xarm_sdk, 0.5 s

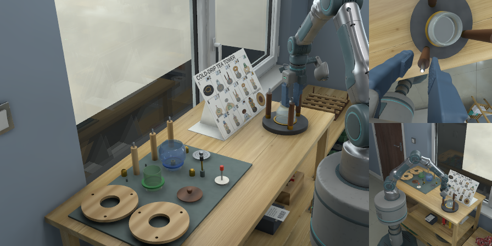R 426 -412 142, 1 -1 -100, -50 -87 0, 36. Base. Camera -190 1222 946, 52 -72 -46, -82 -57 -4
arm.set_servo_cartesian([426.4, -411.5, 141.9, 180.0, -0.5, -30.1])
arm.set_gripper_position(339)
base.move(0.0, 0.0, 0.0)

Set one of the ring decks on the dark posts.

arm.set_servo_cartesian([431.1, -359.1, 243.8, 179.6, -0.1, -25.1])
arm.set_gripper_position(716)
